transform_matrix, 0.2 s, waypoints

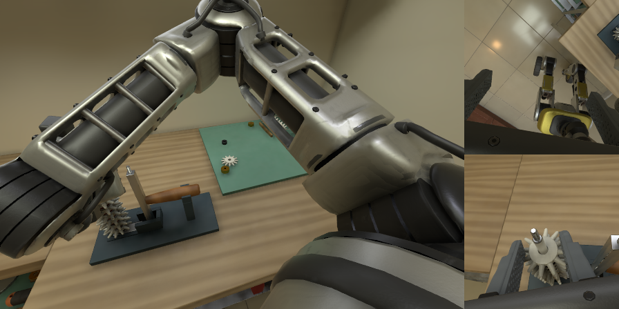R 449 -52 1016, 76 -18 -62, -24 -97 0, 41. L 366 233 1301, 0 0 -100, 0 -100 0, 110. Base. Head -46 37. Camera 101 -62 1271, 56 -57 -60, -72 -70 0
right matrix: 0.602 -0.235 0.763 0.449 -0.145 -0.972 -0.185 -0.052 0.785 0.000 -0.619 1.016; gripper: 0.041
left matrix: 1.000 0.002 0.000 0.366 0.002 -1.000 0.000 0.233 0.000 0.000 -1.000 1.301; gripper: 0.110
base: 0.000 0.000 0.000
head: -0.798 0.640

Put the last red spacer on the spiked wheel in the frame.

right matrix: 0.601 -0.235 0.764 0.450 -0.146 -0.972 -0.185 -0.052 0.786 0.000 -0.619 1.031
left matrix: 1.000 0.002 0.001 0.365 0.002 -1.000 0.000 0.233 0.001 0.000 -1.000 1.301
